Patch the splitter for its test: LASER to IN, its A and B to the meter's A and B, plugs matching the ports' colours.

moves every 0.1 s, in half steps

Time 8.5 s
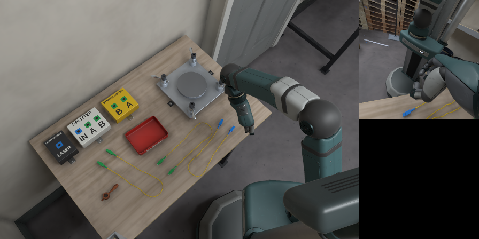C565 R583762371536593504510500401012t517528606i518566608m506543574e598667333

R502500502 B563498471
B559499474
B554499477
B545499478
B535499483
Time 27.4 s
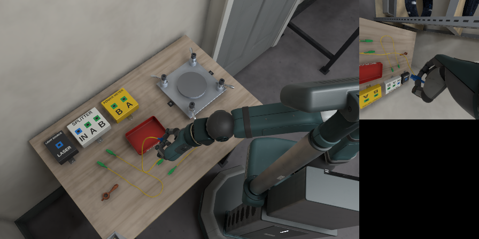C565 R494720335447560560451536420002t517535606i519557608m506546563e620653327

R396552517494510522500
R398552521494510522500
R400554525494508522500
R402554527496508520500
R406556529496508520500
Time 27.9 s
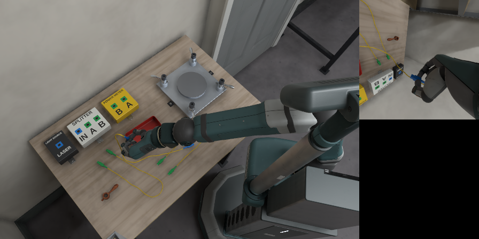C565 R467734341442553561439521424002t517535606i519557608m506546563e594661329

R410556533496508520500
R416556535498508518500
R420554537498506516500
R424554537498506516500
R426556541498506516500
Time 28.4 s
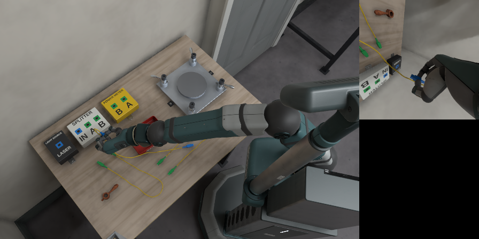C565 R445748351439546564431509428002t517535606i519557608m506546563e572675332

R428558543500506516500
R428560543500506516500
R428558543500506516500
R430558543500506514500
R434552541500506512500
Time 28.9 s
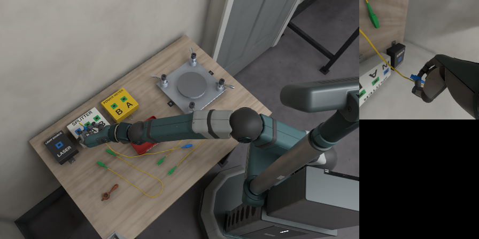C565 R425763362437539567427499432002t517535606i519557608m506546563e556698337

R442546537500504510500
R448538533500504508500t504516491
R456532530
R470528520500502502500t503518490i504482488
R482526512
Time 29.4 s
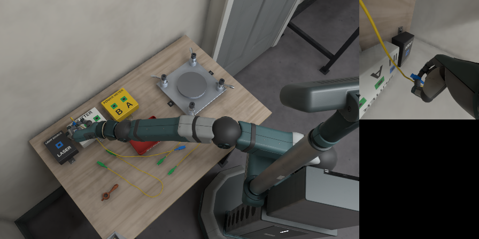C565 R413773371438536569425495435002t519534606i519556608m506546563e548721341

R492516506t501517491i503484490
Rt501513493i503487492m500500499
Rt500509496i502491495
hold
hold
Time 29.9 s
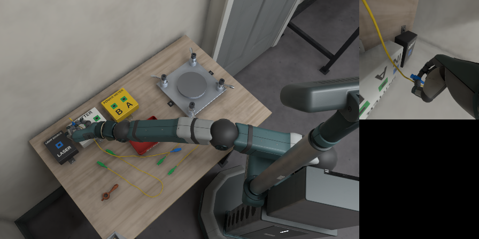C565 R412775371438536569424495435002t518534607i519556609m507546562e547724341

hold
hold
hold
hold
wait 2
R502518500506498500500
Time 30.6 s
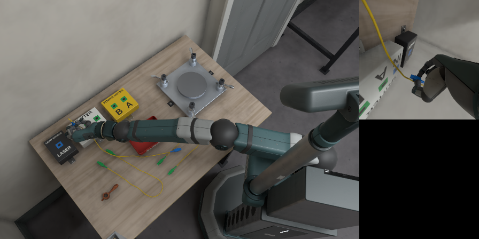C565 R412775371438536569424495435001t517534607i519556609m507546562e547724341

R504538498510498502500
R504542498510498502500
R504534500510498502500
R504524500
R502516500504498500500
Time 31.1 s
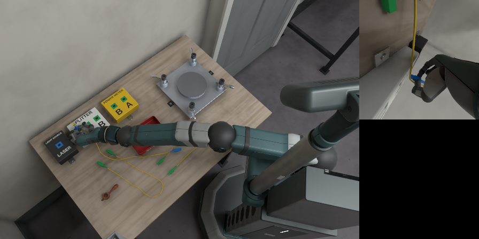C565 R412784371436529571426499433001t517534607i519556609m507546562e547730341

R500510498
R500506498
R500502500
R500502500t502509496m500500501
R500504500
